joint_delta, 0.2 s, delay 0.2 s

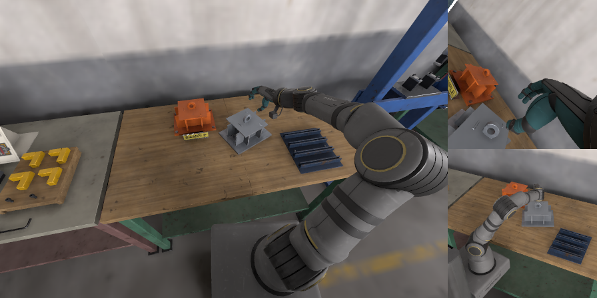R joints 64 31 60 102 -129 -24 90, 587 -2 244, 36 26 -90, 78 45 44, 45, tips 12 11 105, 20 68 105, 5 68 105. Torso joints 582. Base. Camera 14 155 696, 61 -3 -79, -5 -100 0

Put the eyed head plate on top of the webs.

R526470516510498480522501t500500500i500500500m500500500 B500500500
